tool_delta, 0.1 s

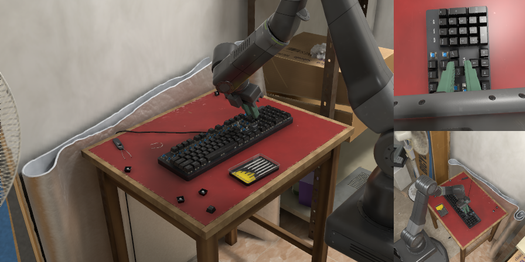R 134 645 1239, 34 88 33, 70 -1 -71, 16. Base. Camera 710, -2 49 87, 100 5 0

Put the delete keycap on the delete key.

R491490504499500502497 B500500500
